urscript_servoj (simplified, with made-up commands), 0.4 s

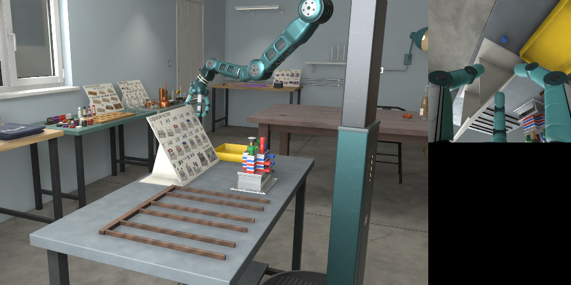R joints 10 40 59 22 -65 161, 644 -42 1017, -3 17 -98, -99 -15 1, 54, tips 0 -35 152, 30 17 152, -31 18 152. Torso joints 840. Base. Camera -424 1592 1316, 50 -84 -22, -86 -51 1
servoj([0.1815, 0.7009, 1.0335, 0.3792, -1.1308, 2.8150])
rq_move(162)
set_thumb([0.000, -0.035, 0.152])
set_index([0.030, 0.017, 0.152])
set_middle([-0.031, 0.018, 0.152])
set_torso([0.840])
set_base([0.000, 0.000, 0.0000])

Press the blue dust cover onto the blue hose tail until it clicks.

servoj([0.1791, 0.6945, 1.0109, 0.3827, -1.0964, 2.8020])
set_thumb([0.000, -0.036, 0.152])
set_index([0.030, 0.018, 0.152])
set_middle([-0.030, 0.018, 0.152])
set_base([0.000, 0.000, 0.0002])
